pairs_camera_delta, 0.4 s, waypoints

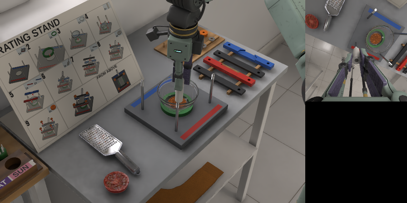R 68 -52 1046, 0 73 69, 29 -66 70, 17. Base. Camera 882, 0 -73 -68

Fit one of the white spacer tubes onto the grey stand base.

position x=+0 y=+7 z=+6 grip=-17 | base forward=+0 left=+0 turn_left=+0.0
